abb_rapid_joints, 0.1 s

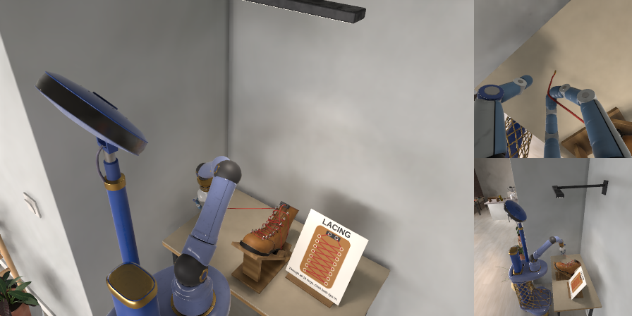R joints -7 45 42 99 133 -45 -40, 485 304 927, 15 6 -99, 36 -93 0, 21, tips 0 -45 147, 6 0 141, -5 0 141. Torso joints 579. Base. Camera -517 -618 2174, 65 50 -57, 62 -79 2
MoveAbsJ [-6.9,45.4,41.9,98.6,133.2,-44.9,-40.2], vmax, fine, tool0;
g_MoveTo 21.4;
Set_thumb [0.0,-45.0,146.8];
Set_index [5.8,-0.2,140.9];
Set_middle [-5.3,-0.3,141.0];
Set_torso [578.7];
Set_base [0.0,0.0,0.0];

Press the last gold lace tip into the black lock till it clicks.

MoveAbsJ [-7.3,46.8,42.6,97.4,134.6,-47.5,-41.1], vmax, fine, tool0;
g_MoveTo 17.9;
Set_thumb [0.0,-44.6,146.9];
Set_index [-2.4,-1.2,136.7];
Set_middle [3.1,-1.7,136.5];
